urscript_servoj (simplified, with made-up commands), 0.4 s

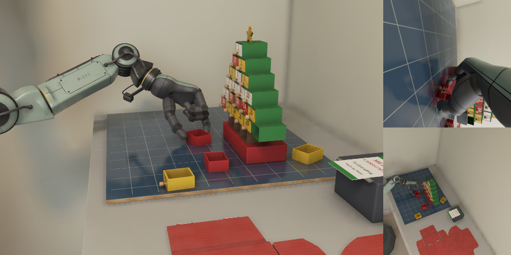R joints -19 2 108 -40 -71 -12, 604 17 33, 19 -68 -71, 96 26 0, 30, tips 19 22 149, 20 91 150, 8 53 89, -13 48 80. Torso joints 636. Base. Camera 375 -938 363, 22 93 -31, 97 -23 -1
servoj([-0.3329, 0.0406, 1.8866, -0.6907, -1.2313, -0.2149])
rq_move(188)
set_thumb([0.019, 0.022, 0.149])
set_index([0.020, 0.091, 0.150])
set_middle([0.008, 0.053, 0.089])
set_ring([-0.013, 0.048, 0.080])
set_torso([0.636])
set_base([0.000, 0.000, 0.0000])

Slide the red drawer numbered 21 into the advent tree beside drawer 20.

servoj([-0.3323, 0.0396, 1.8833, -0.6908, -1.2283, -0.2128])
rq_move(206)
set_thumb([0.019, 0.028, 0.149])
set_index([0.020, 0.087, 0.150])
